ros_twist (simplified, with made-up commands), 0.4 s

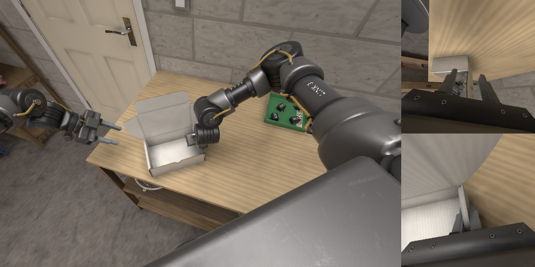R 542 -200 23, 53 -4 -85, -9 -100 -1, 9. L 623 95 114, -15 -71 -69, 91 -38 19, 50. Base. Head -24 53. Camera 118 -29 665, 55 -25 -80, -41 -91 0

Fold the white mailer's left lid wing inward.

right_twist: {linear: {x: 0.000, y: 0.000, z: 0.000}, angular: {x: 0.00, y: 0.00, z: 0.00}}
right_gripper: {position: 0.000}
left_twist: {linear: {x: 0.068, y: -0.074, z: 0.008}, angular: {x: -0.41, y: 0.52, z: 0.44}}
left_gripper: {position: 0.050}
cmd_vel: {linear: {x: 0.000, y: 0.000}, angular: {z: 0.000}}
head: {pan: 0.00, tilt: 0.00}
